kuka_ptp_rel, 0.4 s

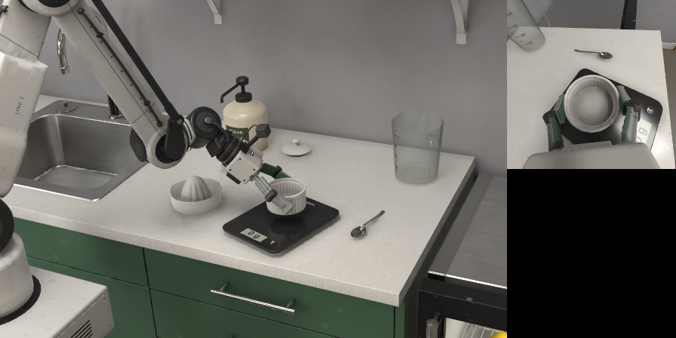R joints 26 30 154 -38 57 -125, 546 -397 977, 26 -70 -67, -94 -34 0, 90. Torso joints 353. Camera -812 -1061 1817, 78 43 -45, 45 -89 -7

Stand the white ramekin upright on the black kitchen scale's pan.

PTP_REL {A1 -0.11, A2 2.37, A3 2.51, A4 -0.06, A5 0.05, A6 0.11}
GRIP(80.2)
